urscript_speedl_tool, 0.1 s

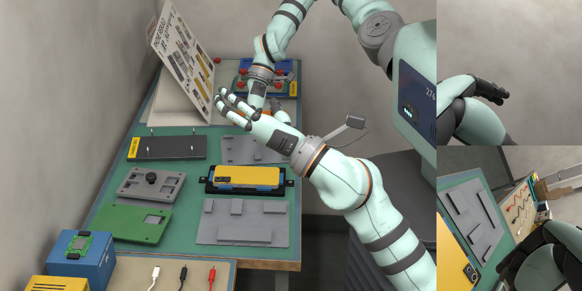R 40 721 1229, -37 93 -1, -10 -5 -99, 0, tips 18 37 68, 14 41 105, 5 37 62. L 31 419 801, -37 -17 91, 83 39 40, 81, tips 13 10 103, 18 -89 104, 3 -89 105. Base. Camera 872, -2 53 85, 100 4 0

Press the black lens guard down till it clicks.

speedl(in_tool([0.012, -0.018, -0.033, 0.00, -0.17, 0.02]), a=5) # right
rq_move(255) # right
set_thumb([0.000, 0.000, 0.000]) # right
set_index([0.000, 0.000, 0.000]) # right
set_middle([0.000, 0.000, 0.000]) # right
speedl(in_tool([-0.004, -0.004, -0.001, 0.00, 0.00, 0.00]), a=5) # left
rq_move(0) # left
set_thumb([0.000, 0.000, 0.000]) # left
set_index([0.000, 0.000, 0.000]) # left
set_middle([0.000, 0.000, 0.000]) # left
set_base([0.000, 0.000, 0.00])
